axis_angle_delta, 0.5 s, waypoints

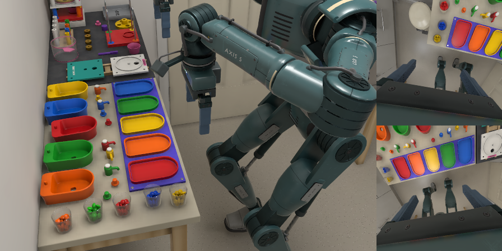R 408 -85 323, 0 0 -100, 0 -100 0, 110. L 389 239 260, 0 0 -100, 0 -100 0, 110. Base. Camera 568 935 801, -17 -76 -63, -97 22 0

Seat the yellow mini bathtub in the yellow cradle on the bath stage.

right position: 0.0 0.0 0.0
left position: 0.0 0.0 0.0
base: 7.5 -7.7 0.3
